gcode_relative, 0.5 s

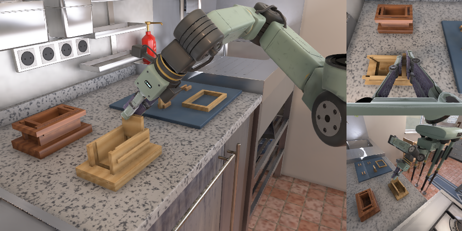R 660 136 113, 68 1 -73, 1 -100 0, 9. Base. Camera 254 624 375, 47 -79 -40, -86 -51 -1

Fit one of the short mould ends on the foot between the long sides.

G91 G1 X-0.3 Y0.3 Z-31.2 A0.0 B0.0 C0.0 S0.9
